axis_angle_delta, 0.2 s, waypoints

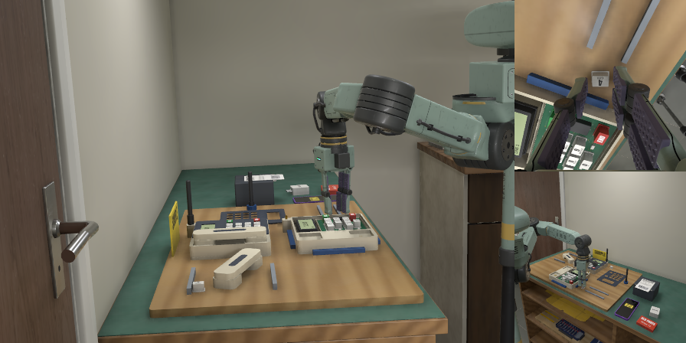R 536 -141 57, 0 0 -100, -92 -39 0, 28. Base. Camera 745 1412 436, -1 -98 -18, -100 2 -5

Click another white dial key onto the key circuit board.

position: 0.0 0.0 -1.0; rotation: -0.88 -0.46 0.09 0.1
